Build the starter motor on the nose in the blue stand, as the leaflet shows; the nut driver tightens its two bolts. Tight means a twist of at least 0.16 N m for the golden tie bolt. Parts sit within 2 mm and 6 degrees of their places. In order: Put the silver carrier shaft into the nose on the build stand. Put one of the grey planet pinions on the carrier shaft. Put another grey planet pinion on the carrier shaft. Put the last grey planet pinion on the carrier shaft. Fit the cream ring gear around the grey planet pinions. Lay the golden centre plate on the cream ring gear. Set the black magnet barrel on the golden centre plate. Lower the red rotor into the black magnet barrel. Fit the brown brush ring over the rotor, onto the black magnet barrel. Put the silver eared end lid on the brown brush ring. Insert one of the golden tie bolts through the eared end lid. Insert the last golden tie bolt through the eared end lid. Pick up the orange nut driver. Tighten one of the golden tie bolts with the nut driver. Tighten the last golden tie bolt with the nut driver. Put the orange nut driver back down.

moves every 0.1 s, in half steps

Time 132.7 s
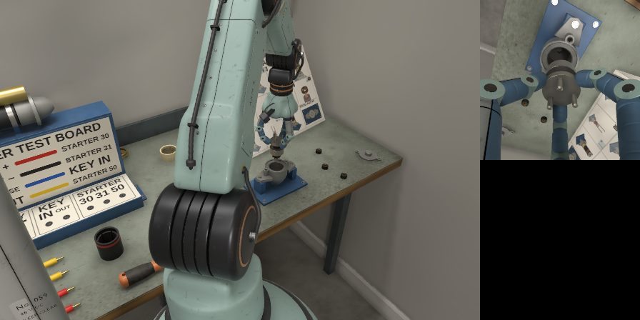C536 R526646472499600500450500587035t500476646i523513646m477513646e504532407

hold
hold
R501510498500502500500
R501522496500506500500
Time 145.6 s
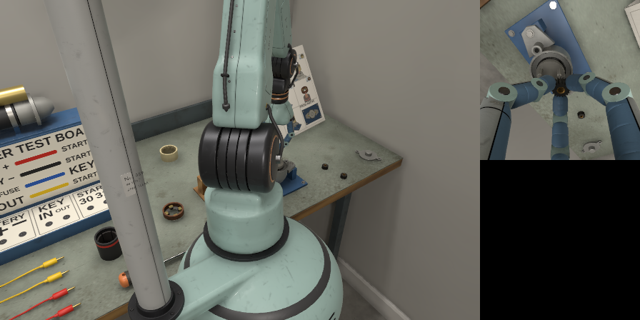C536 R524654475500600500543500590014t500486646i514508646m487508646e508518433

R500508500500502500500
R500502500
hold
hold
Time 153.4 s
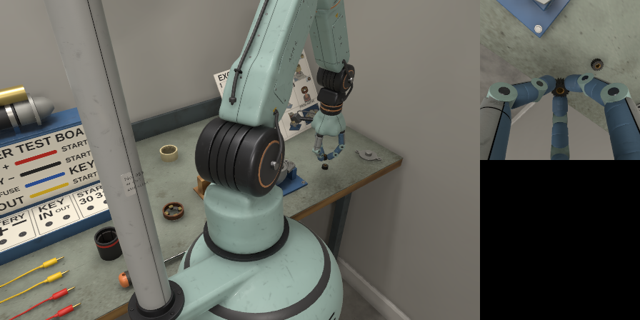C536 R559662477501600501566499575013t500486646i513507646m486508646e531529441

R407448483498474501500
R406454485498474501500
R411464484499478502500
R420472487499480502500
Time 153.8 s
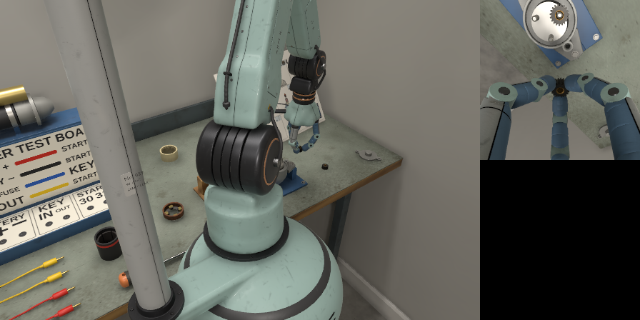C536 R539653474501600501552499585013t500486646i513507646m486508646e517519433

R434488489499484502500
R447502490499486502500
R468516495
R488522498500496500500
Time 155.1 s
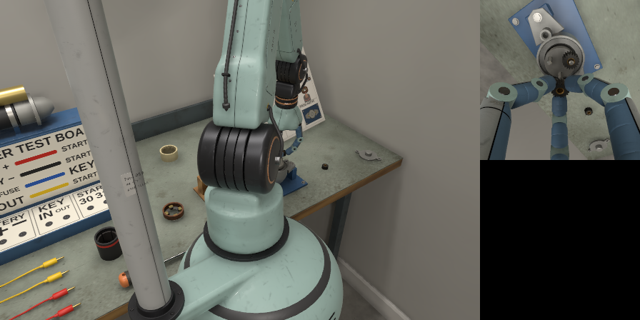C536 R530655472499600500544500590013t500486646i512507646m486508646e511518433

R498506501499500504500
R500508500
R500510500
R500510500
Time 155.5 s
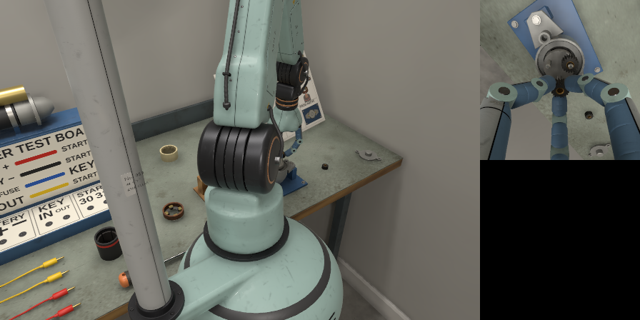C536 R529657472498600500543501590013t500486646i512507646m486508646e512519435

R500510500
R501510498
R501508498
R500506500
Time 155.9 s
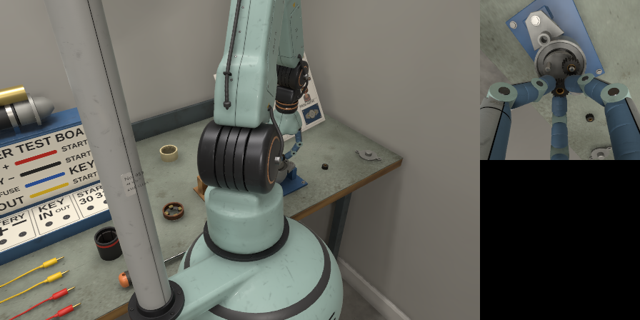C536 R529659472498600500544501590013t500486646i512507646m486508646e513520436

Ri490494495m511494495
hold
R500500500
hold
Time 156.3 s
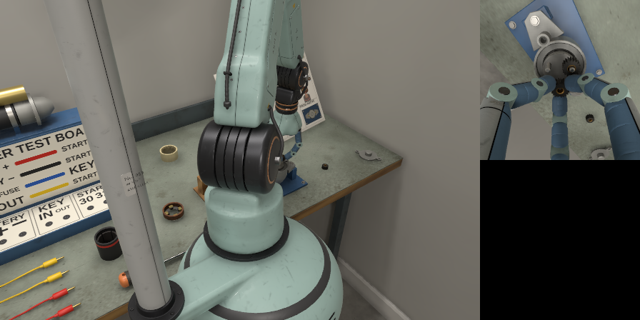C536 R529660472498600500544501590013t500486646i512507646m486508646e513521437

Rt500506497i492495496m508495496
R500498500t500502499i497498499m503498499
R500496500t500499500i501501500m499501500
R500492500t500497500i503502500m497502500
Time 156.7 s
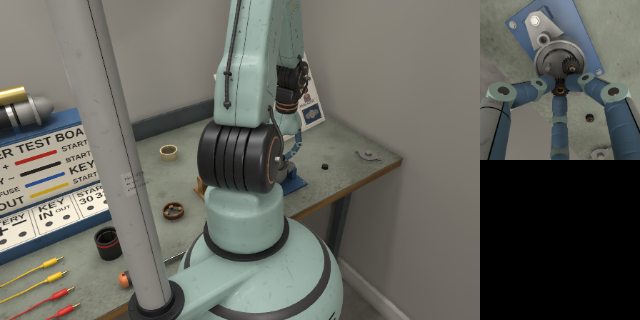C536 R529659472498600500544501590015t500485646i513508647m485508647e513520436

R500486500t500495500i504503500m496502500
R500480500t500492500i507504500m493504500
R500476500m496502500
R505470504
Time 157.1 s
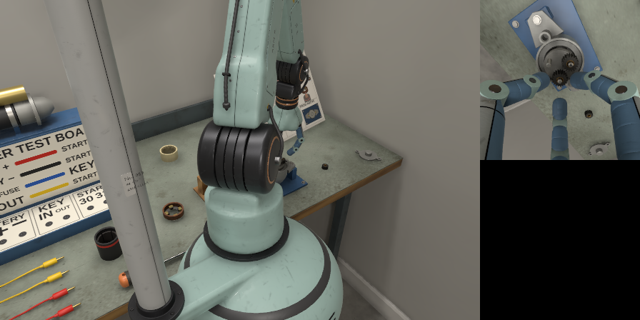C536 R529656472498600500544501590027t500479646i518511647m480511647e512518433

R514470508
R538486520
R563506535
R579528544501500498500
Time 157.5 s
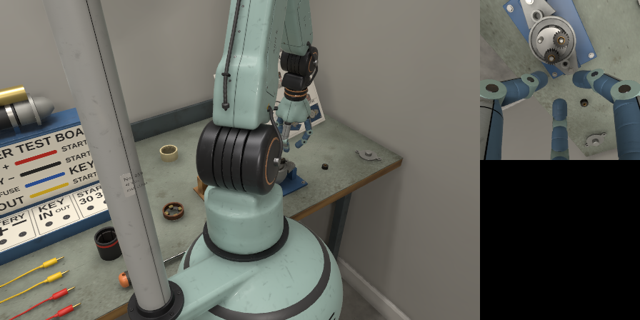C536 R537652476497600500544501590032t500476646i521512647m479512647e515519434

R586542548
R584550546
R581554543501500498500
R572554538501500496500
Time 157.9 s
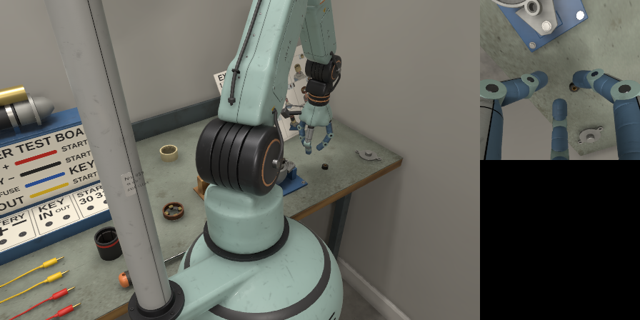C536 R555662487498600500544501590032t500476646i521512647m479512647e527531444

R561552533
R548546527
R536540519
R523534513
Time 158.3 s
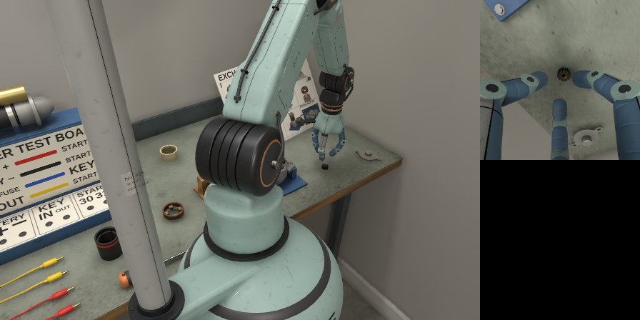C536 R566671492499600500544501590032t500476646i521512647m479512647e535542450

R514526508
R505516504501500498500
hold
R500500500
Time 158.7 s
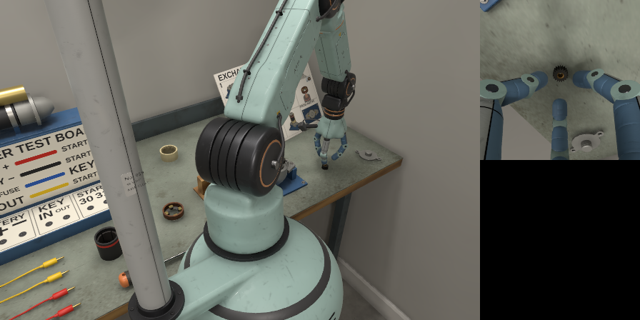C536 R568676494500600500544500590032t500476646i521512647m479512647e537545452

hold
R500502500
R500512500
R500524500
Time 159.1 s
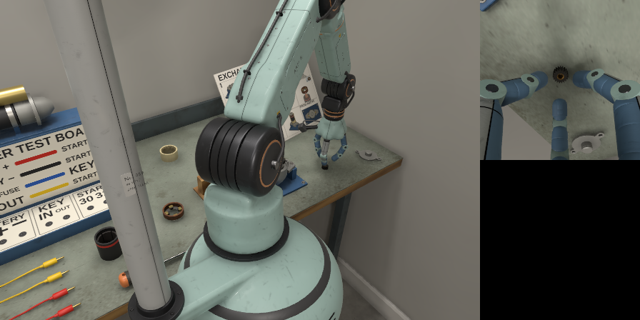C536 R568677494500600500544500590032t500476646i521512647m479512647e537546452

R500530500
R500530500
R500524500
R500516500
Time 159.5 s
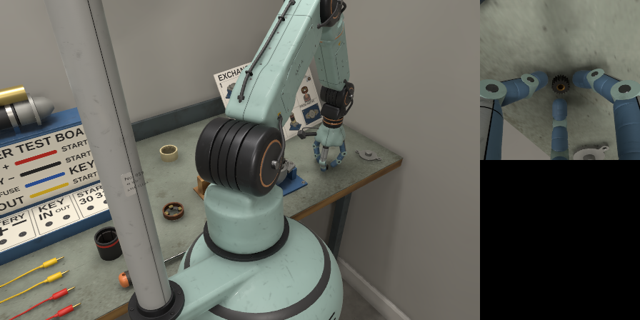C536 R568683494500600500544500590032t500476646i521512647m479512647e538550455

hold
R500502500
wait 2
Rt500505500i495497500m504498500
hold
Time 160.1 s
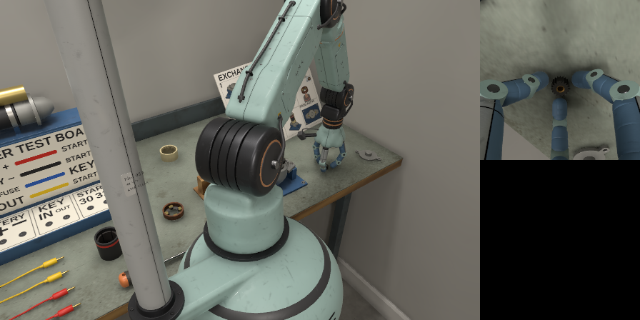C536 R568684494500600500544500590027t500479646i519511647m481511647e539551455

Rt500505500i495497500m505498500
Rt500505500i495497500m505498500
Rt500504500i495497500m505497500
Rt500505500i495497500m504497500
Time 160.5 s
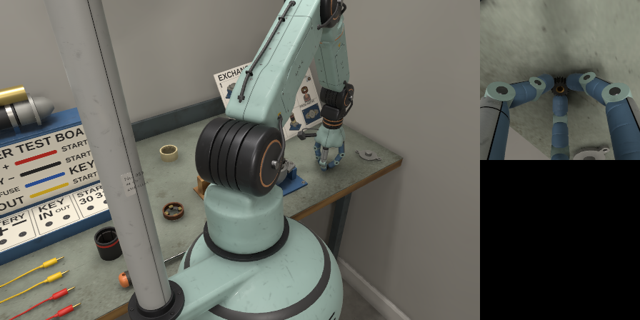C536 R568684494500600500544500590016t500484647i514508647m486508647e539551455

Rt500499500i499499499m505497500
Rt500503498i495497497m504498497
Rt500506497i491495495m508496495
Rt500509496i489494494m509495494
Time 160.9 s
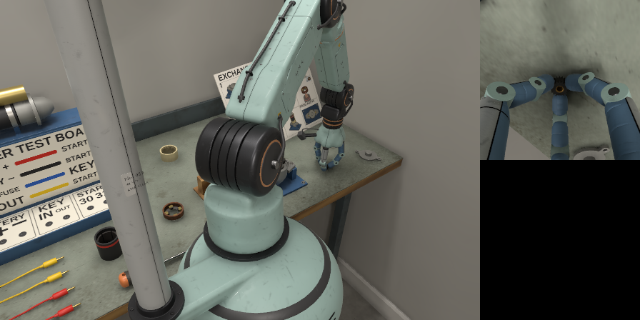C536 R568684494500600500544500590014t500484646i513507647m487507646e539551455

R498498499t500506498i491495496m507496497
R498482499i492495496
R494464498
R482446490t500506497m507496496
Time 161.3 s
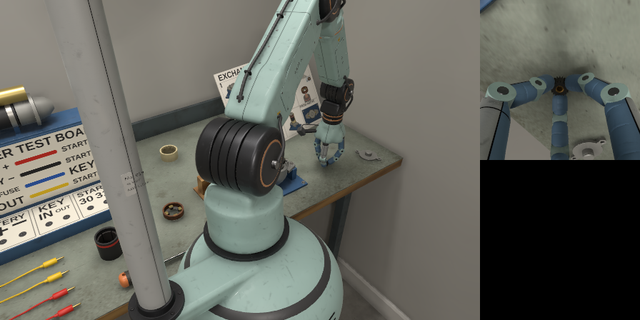C536 R567679493500600500544500590014t500485647i513507647m487507647e538547453

R465434479
R446428469t500507496i491494495m508496495
R432430461500500500500i490494495
R423434456t500508496i489493494m509495495
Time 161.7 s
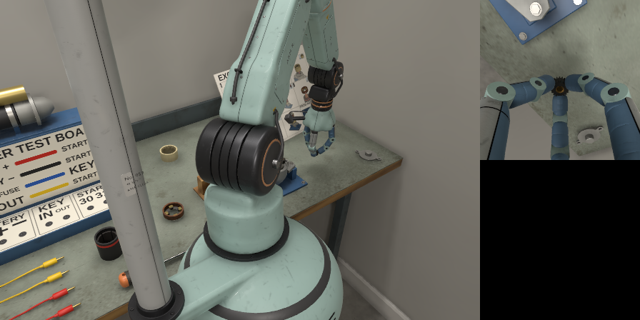C536 R555664486501600501544499590013t500485646i513507647m488507646e528533446

R418442453
R414450452
R416456452
R421468456
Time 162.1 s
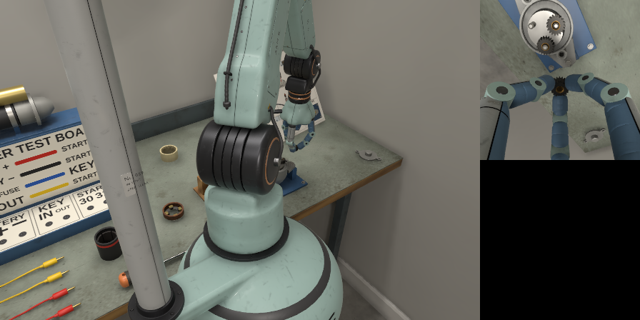C536 R537653475501600501544499590013t500485646i513507647m488507646e516520435

R427478459
R439492465
R454506474
R471520485
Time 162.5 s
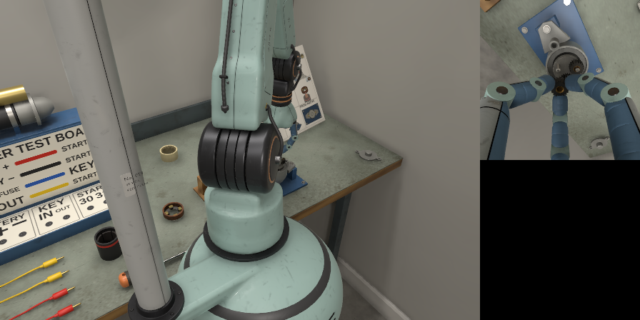C536 R526652469501600501544499590013t500485646i513507647m488507646e508515429

R487524494
R498516499
hold
hold
hold
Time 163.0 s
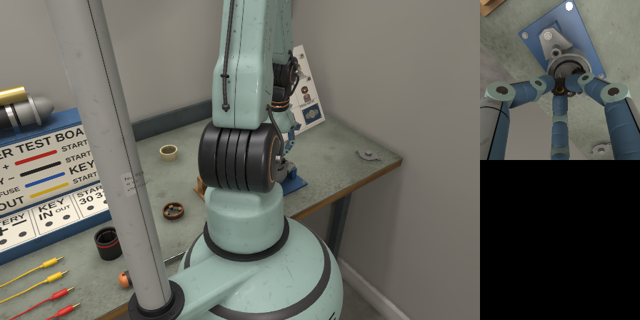C536 R524655468500600500544500590013t500485646i513507647m488507646e508516431

R501502498501500502500
R502504499502500509500
R504506501501500511500
R503508503
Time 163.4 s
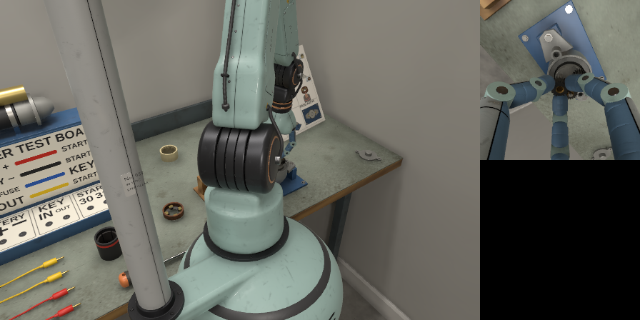C536 R524656468495600501544501590013t500485646i513507647m488507646e510517432

R502508501
R498508499
R498510499
R500510500
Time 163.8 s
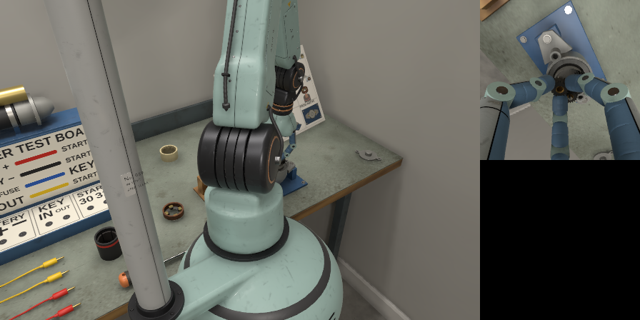C536 R524658468495600501544501590013t500485646i513507647m488507646e511518434

R500508500
R500506500i489492494m509494496
R500506500
hold
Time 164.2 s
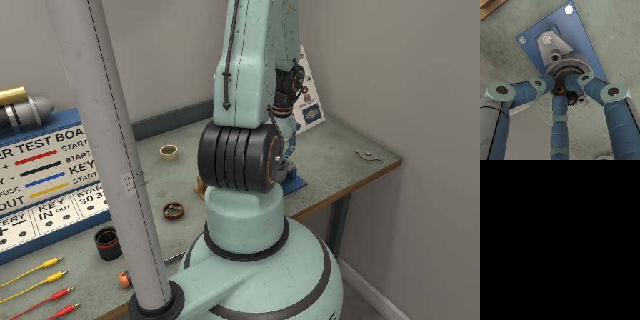C536 R524660468495600501544501590013t500485646i513507647m487507646e511519435

R500500500
hold
hold
R500498500t500504498i494496497m505497497
R500496500t500501500i499500500m501500500
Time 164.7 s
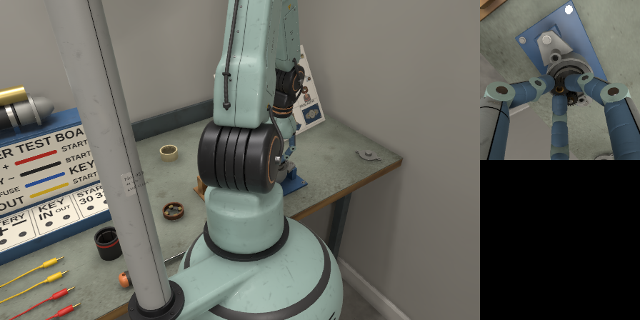C536 R524659468495600501544501590014t500484646i513507647m487507646e511519435

R500490500t500498500i502501500m498501500
R500486500t500496500i504502500m496502500
R500480500t500489500i510506500m490506500
R500476500t500478500i520511499m480512500
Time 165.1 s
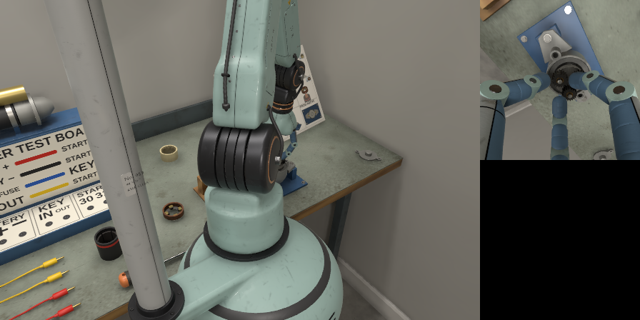C536 R524656468495600501544501590030t500476646i520511647m480511647e511517432

R498470499500498500500t500477500i521512499m479513500
R493464504t500484500m485509500
R473460513500498500500i508505500
R451462523500498500500
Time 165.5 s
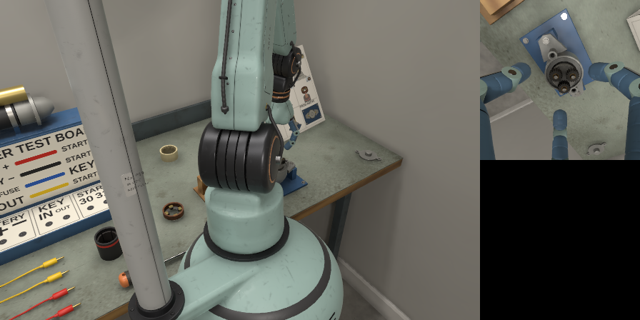C536 R522649469495600501543501590069t500457646i537521646m463521647e507513427

R430472533501496498500
R415484541501494498500
R408496543498494499500
R405506545500496500500
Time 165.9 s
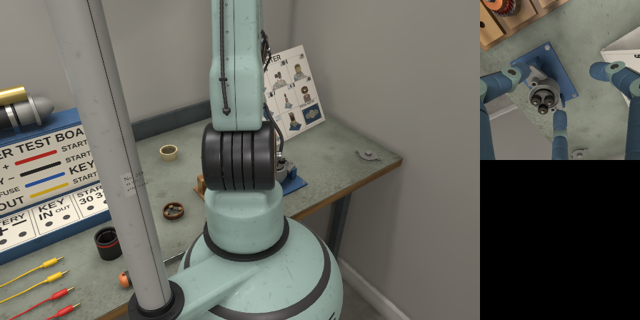C536 R502645478497600501539501592071t500456646i538522647m462522647e499513426

R405512545500496500500
R405516545500494500500
R408520543500494500500
R406524543
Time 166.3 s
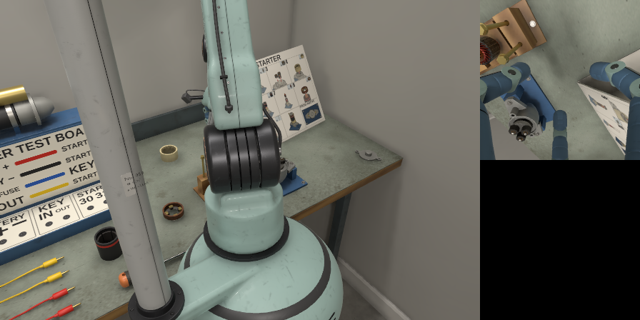C536 R482649488498600500536501593071t500456646i538522647m462522647e490518433

R408526542502496501500
R410528542502494501500
R410532544500494500500
R410534542500494500500
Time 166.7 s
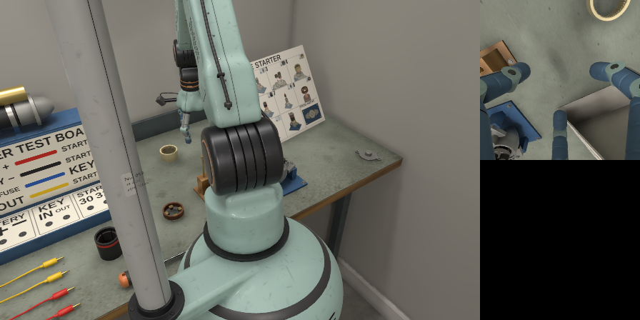C536 R462655497499600500532500595071t500456646i538522647m462522647e480526442

R415536539
R420536537502496501500
R430536533500496500500
R439536530500496500500
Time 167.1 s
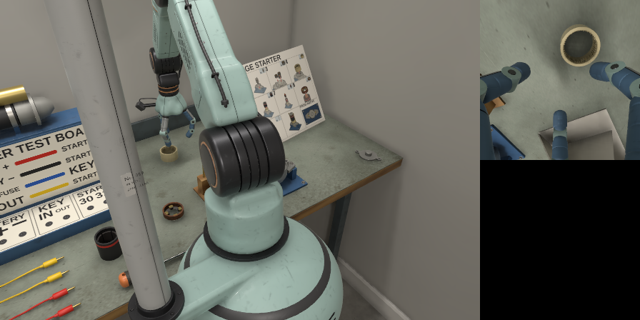C536 R445663505500600500529500596071t500456646i538522647m462522647e470538449

R451536523502496501500
R464532516
R476528512500498500500
R488524507
